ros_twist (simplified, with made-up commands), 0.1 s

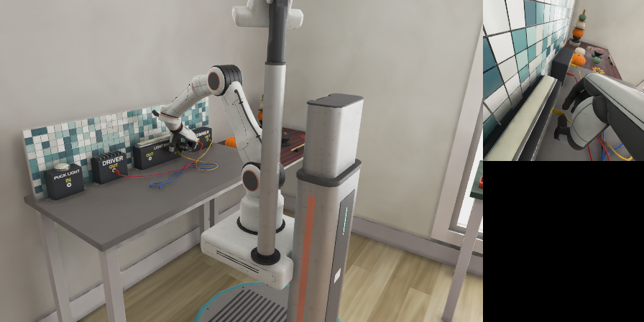R 723 -237 42, 36 -2 -93, -5 -100 0, 5, tips 24 48 155, 25 86 157, 9 61 105, -14 57 94, -31 55 85. Base. Camera -514 909 615, 55 -76 -35, -80 -60 2

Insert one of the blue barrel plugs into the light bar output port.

twist: {linear: {x: -0.012, y: -0.001, z: 0.028}, angular: {x: 0.00, y: 0.00, z: 0.00}}
gripper: {position: 0.006}
thumb: {thumb_x: -0.001, thumb_y: -0.015, thumb_z: 0.000}
index: {index_x: -0.001, index_y: 0.012, index_z: -0.001}
middle: {middle_x: 0.000, middle_y: 0.000, middle_z: 0.000}
ring: {ring_x: 0.000, ring_y: 0.000, ring_z: 0.000}
little: {little_x: 0.000, little_y: 0.000, little_z: 0.000}
cmd_vel: {linear: {x: 0.000, y: 0.000}, angular: {z: 0.00}}
